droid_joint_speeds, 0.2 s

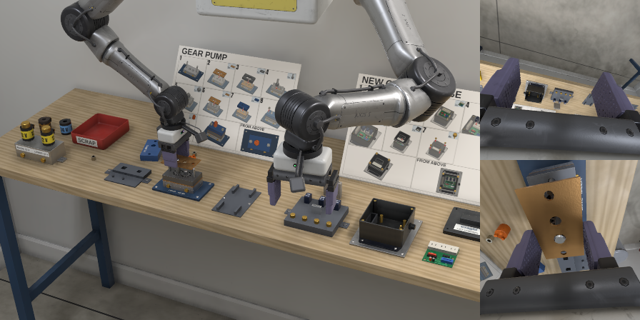R joints -16 55 -73 114 -2 -57 -2, 19 -271 101, -1 0 -100, 99 -12 -1, 56. L joints 53 34 -48 85 57 -103 36, 585 258 414, 0 0 -100, 0 -100 0, 94. Torso joints 751. Base. Camera 1737 584 1206, -80 -31 -51, -34 94 -4

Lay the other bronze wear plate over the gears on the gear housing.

[0.00, -0.04, 0.00, -0.08, 0.00, 0.05, -0.01, 0.51, 0.00, 0.00, 0.00, 0.00, 0.00, 0.00, 0.00, 0.00, 0.000, 0.000, 0.000, 0.00]
